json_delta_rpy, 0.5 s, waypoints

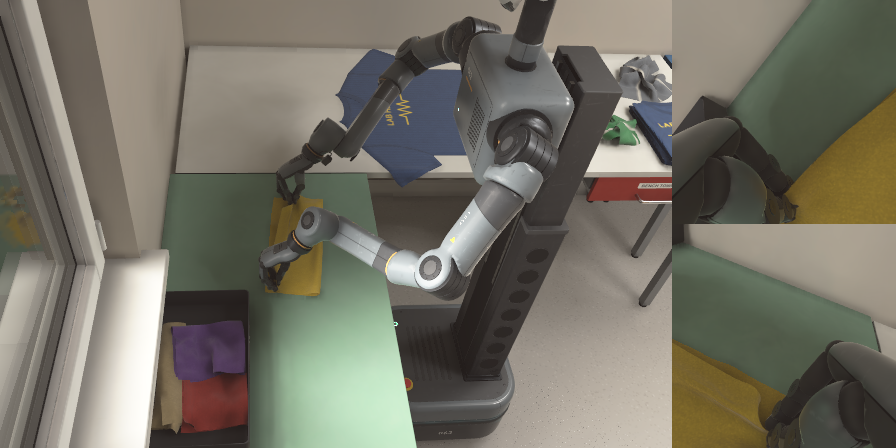R 524 -164 812, -3 30 -95, 100 -7 -5, 0, tips 17 39 124, 24 48 124, 6 49 125, -13 47 121. L 572 129 809, -3 17 -98, -100 8 5, 0, tips 13 -44 123, 24 -50 125, 6 -52 127, -13 -48 121. Base. Camera 614 1204 2133, -11 -69 -72, -99 8 8

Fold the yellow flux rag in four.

{"right": {"position": {"x": -6.1, "y": 2.5, "z": 13.9}, "rotation": {"roll": -3.4, "pitch": -9.7, "yaw": -2.7}, "thumb": {"thumb_x": 4.7, "thumb_y": 31.3, "thumb_z": -15.1}, "index": {"index_x": -2.0, "index_y": -19.1, "index_z": -9.1}, "middle": {"middle_x": 0.0, "middle_y": -10.3, "middle_z": -5.2}, "ring": {"ring_x": 0.5, "ring_y": 0.0, "ring_z": 0.0}}, "left": {"position": {"x": 0.0, "y": 0.1, "z": 0.0}, "grip": 0.01, "thumb": {"thumb_x": 7.8, "thumb_y": -29.8, "thumb_z": -15.1}, "index": {"index_x": -1.7, "index_y": 18.1, "index_z": -8.4}, "middle": {"middle_x": 0.0, "middle_y": 13.1, "middle_z": -7.0}, "ring": {"ring_x": -0.4, "ring_y": -0.1, "ring_z": 0.0}}, "base": {"forward": -0.3, "left": 0.0, "turn_left": 0.0}}
